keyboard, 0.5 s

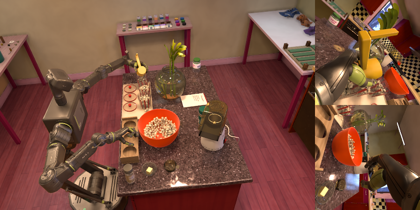R -216 1098 940, 71 70 -6, 32 -25 91, 42, tips 15 19 124, 24 75 125, 6 76 125, -10 40 66, -21 39 59. L -217 1155 1748, 23 12 -97, -97 -2 -24, 67, tips 17 -6 125, 21 -88 126, 4 -89 125, -13 -90 121, -28 -85 109. Base. Camera 2267, -5 66 75, 100 7 0

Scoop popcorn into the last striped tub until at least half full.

L> a1 r5 w6 k6 q1 l2 x15
